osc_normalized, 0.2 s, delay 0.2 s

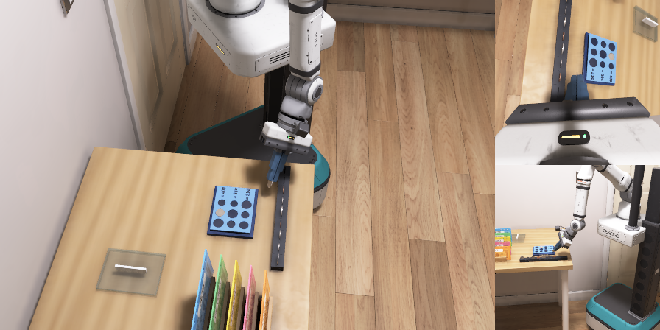R 233 484 62, 54 31 -78, 82 -42 39, 1. Base. Camera 699 1153 1123, -32 -54 -78, -86 51 0

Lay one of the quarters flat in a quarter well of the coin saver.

[0.081, 0.023, -0.006, -0.186, -0.089, 0.043, 1.00, 0.000, 0.000, 0.000]
